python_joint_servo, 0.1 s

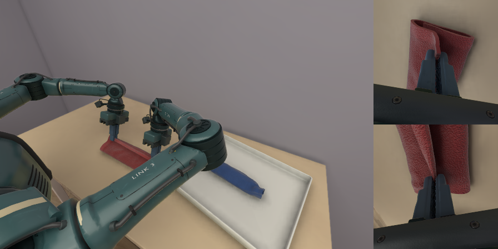R joints 100 22 -109 84 -62 87 -34, 439 -91 49, -34 0 -94, 94 1 -34, 3. L joints 91 32 -96 87 108 -96 -35, 440 143 53, -35 -1 -94, 94 0 -35, 4. Torso joints 277. Base. Camera 99 -435 548, 70 42 -58, 52 -85 1
right.servo_j([1.738, 0.388, -1.902, 1.462, -1.089, 1.518, -0.596])
right.gripper.move(0.003)
left.servo_j([1.594, 0.564, -1.678, 1.519, 1.892, -1.675, -0.613])
left.gripper.move(0.004)
torso.move(0.277)
base.move(0.000, 0.000, 0.000)

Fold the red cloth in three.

right.servo_j([1.698, 0.356, -1.911, 1.378, -1.109, 1.516, -0.645])
right.gripper.move(0.000)
left.servo_j([1.560, 0.526, -1.688, 1.434, 1.862, -1.665, -0.663])
left.gripper.move(0.000)
